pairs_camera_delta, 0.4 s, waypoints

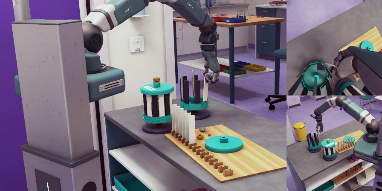R 279 -77 1949, -31 67 68, 50 72 -48, 0, tips 17 48 121, 21 56 98, 4 59 103. Base. Camera 628, -6 -97 -25

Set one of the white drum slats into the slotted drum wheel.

position x=-2 y=-1 z=+4 rotation rx=+0.5 ry=-0.3 rz=-0.2 thumb thumb_x=+1 thumb_y=+5 thumb_z=-2 index index_x=+0 index_y=+0 index_z=+0 middle middle_x=+0 middle_y=+0 middle_z=-1 | base forward=+0 left=+0 turn_left=+0.0
